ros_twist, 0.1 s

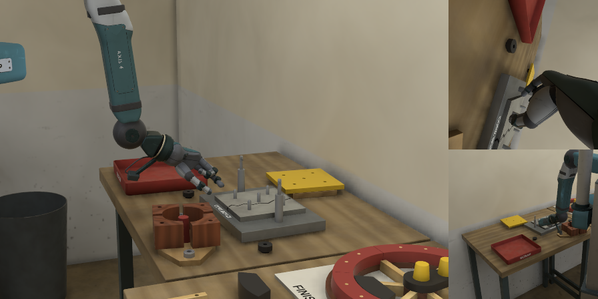R 394 507 910, 77 21 -60, -28 96 -2, 31, tips 15 15 124, 15 78 125, 6 44 74. Base. Camera 1360 -546 1361, -64 73 -24, 75 66 0

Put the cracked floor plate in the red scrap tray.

twist: {linear: {x: 0.033, y: 0.016, z: -0.001}, angular: {x: 0.00, y: 0.00, z: 0.00}}
gripper: {position: 0.032}
thumb: {thumb_x: 0.000, thumb_y: 0.000, thumb_z: 0.000}
index: {index_x: 0.000, index_y: 0.000, index_z: 0.000}
middle: {middle_x: 0.000, middle_y: 0.000, middle_z: 0.000}
cmd_vel: {linear: {x: 0.000, y: 0.000}, angular: {z: 0.00}}
